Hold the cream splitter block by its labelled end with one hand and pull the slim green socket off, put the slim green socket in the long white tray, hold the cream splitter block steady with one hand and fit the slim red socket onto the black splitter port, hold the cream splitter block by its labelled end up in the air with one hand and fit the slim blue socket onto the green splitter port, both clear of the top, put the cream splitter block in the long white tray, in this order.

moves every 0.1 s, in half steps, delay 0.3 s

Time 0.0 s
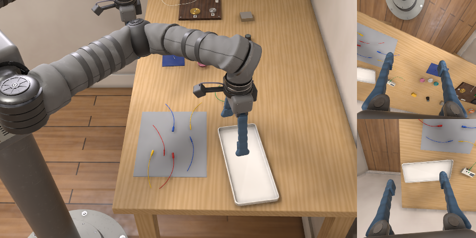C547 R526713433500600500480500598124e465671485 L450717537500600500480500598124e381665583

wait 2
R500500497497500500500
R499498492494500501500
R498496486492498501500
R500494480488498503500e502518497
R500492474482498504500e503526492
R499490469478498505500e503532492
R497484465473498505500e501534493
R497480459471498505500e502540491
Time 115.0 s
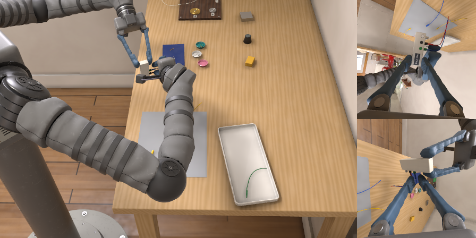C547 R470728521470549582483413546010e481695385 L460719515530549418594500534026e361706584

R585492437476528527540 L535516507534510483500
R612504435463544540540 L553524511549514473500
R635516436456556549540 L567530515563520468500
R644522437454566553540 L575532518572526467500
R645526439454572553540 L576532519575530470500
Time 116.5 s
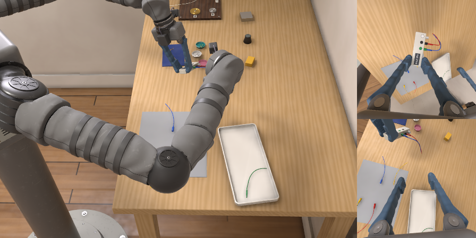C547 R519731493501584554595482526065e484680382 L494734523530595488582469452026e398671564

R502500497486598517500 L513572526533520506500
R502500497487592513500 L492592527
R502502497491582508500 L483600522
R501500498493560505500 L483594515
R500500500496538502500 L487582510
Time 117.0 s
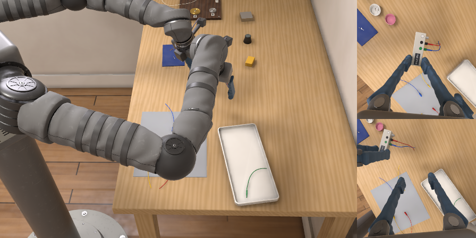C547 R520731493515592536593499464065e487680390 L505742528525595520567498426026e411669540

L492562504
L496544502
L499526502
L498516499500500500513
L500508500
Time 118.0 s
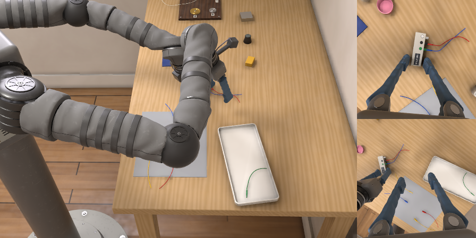C547 R520732492525595521565500424065e489680397 L502767532524594523565502424039e409682540

L499480502
L495460503
R498502503 L486446512
R491508518 L462440529
R481518541 L436444552
R466530575 L410452572e434456629
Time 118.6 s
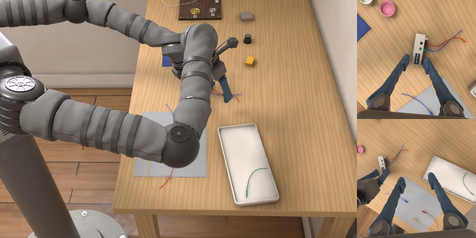C547 R520732492525595521565500424065e489680397 L502762532524594523565502424039e409680541

R454540601 L395460585
R444548619 L387464592
R441552627 L388466590
R443554624e494526617 L402470576
R445558615e490514609 L423478559
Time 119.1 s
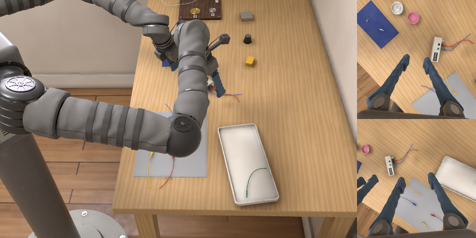C547 R515736503524595521565500424065e491683407 L488752543525594524565502424039e399670563

R458564589e487516584 L453486537
R470570561e487518559
R485564532e491516528 L492498507
R493548512e496510512 L497500500
R498526503e500504500
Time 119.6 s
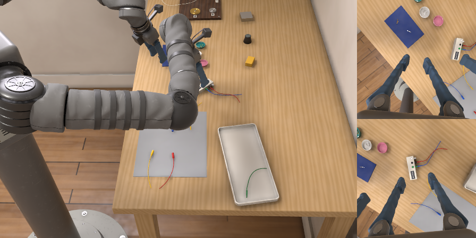C547 R503750530524595520565500424065e489687431 L469746559525594523565502424039e382663582

R500512500
hold
hold
hold
R500508500
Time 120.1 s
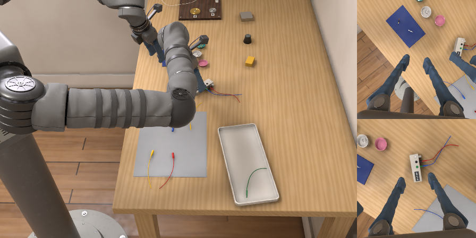C547 R502758532525595521565500424065e488690435 L468746559524594523565502424039e381663583

R500518500500498500479
R501530498
R501536498
R500534500
R498530499
R500522500
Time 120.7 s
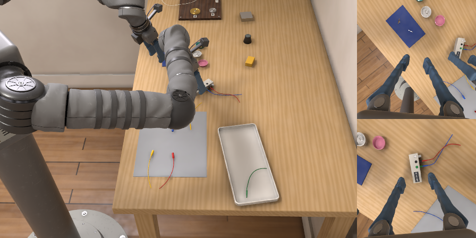C547 R502761532524595521565500424064e488691435 L468746559524594523565502424039e381663583

R500516500
hold
hold
hold
R498500499500500500460
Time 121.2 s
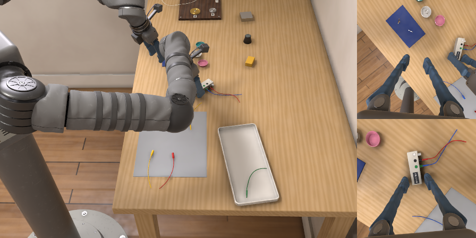C547 R502766532524595521565500424044e487694435 L468746559524594523565502424039e381663583

R498500499500500500460
R500500500500500500460
hold
hold
R500500500500500500467
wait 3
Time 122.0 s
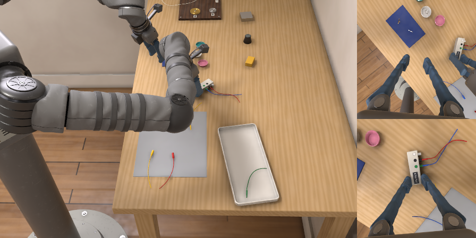C547 R502767532524595521565500424026e487694435 L468746559524594523565502424039e381663583

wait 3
R500486500
R500470500
R501438498
R505416491
R516410467500506500500
R527424437499514502500
R540446401499522502500
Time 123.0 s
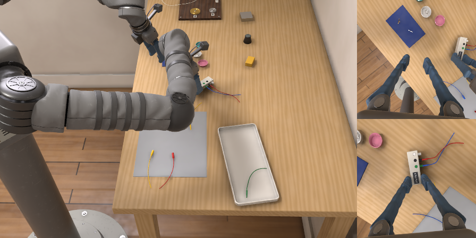C547 R502762532524595521565500424026e488692435 L468746559524594523565502424039e381663583

R551464374498528503500
R559476358499530502500
R562480353499532502500
R561482352499532502500
R561480352499534502500
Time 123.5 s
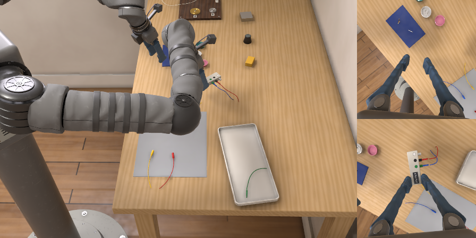C547 R507748520526595519559500419026e491683422 L468746559524594523565502424039e381663583

R561480352497534500500
R561480352498532499500
R561480355498532499500
R559484361500530497500
R547498395500526497500
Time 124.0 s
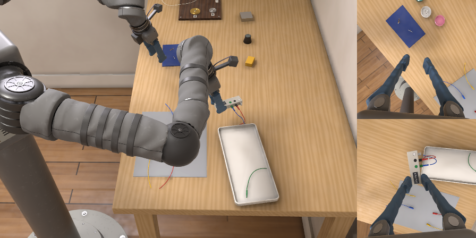C547 R521743485529595512535501406026e489679395 L468746559524594523565502424039e381663583

R529516437500522497500
R508542496
R493562541
R485580562500502500500
R484584559
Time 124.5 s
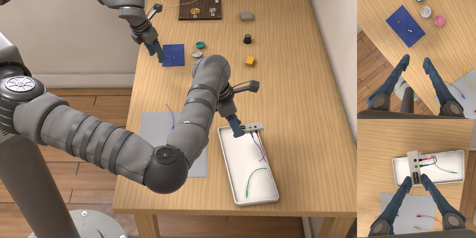C547 R532740460532595506516501401026e483675378 L468746559524594523565502424039e381663583

R487582546
R490572533
R492556519
R495540509
R499524504
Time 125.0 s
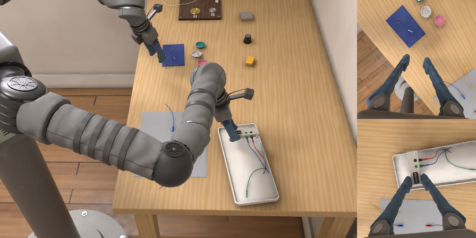C547 R530757469532595504512500401026e486683387 L468746559524594523565502424039e381663583

R500516500500500500513
hold
hold
hold
R502500501
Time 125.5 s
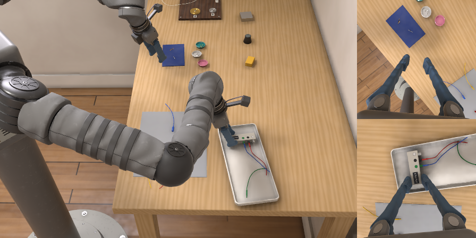C547 R529765472532595504512500401026e486687390 L468746559524594523565502424039e381663583

hold
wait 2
R500490500
R498476499
R499452494
R500428487500500500540
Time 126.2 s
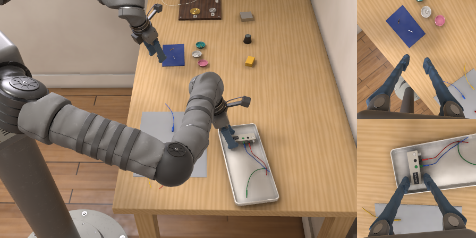C547 R530766472532595504512500401039e486688390 L468746559524594523565502424039e381663583

R501404470
R501388450 L500500500500500500540
R502380436
R502382430
R501404440
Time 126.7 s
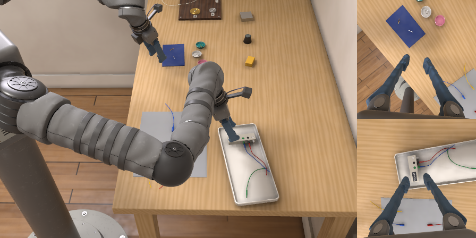C547 R530752469533594504512500401042e486683387 L468746559524594523565502424039e381663583

R502432456
R501464476
hold
hold
hold
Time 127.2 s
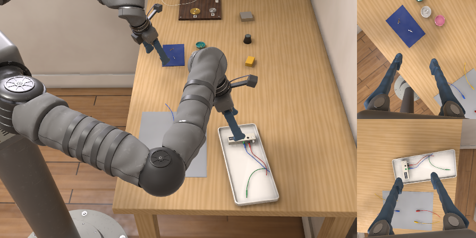C547 R530731456533594505512501401079e481673375 L468746559524594523565502424079e381663583

hold
hold
hold
hold
hold
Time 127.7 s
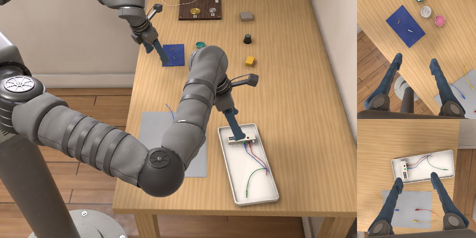C547 R530730456532595504512500401079e481672374 L468746559524594523565502424079e381663583

hold
hold
hold
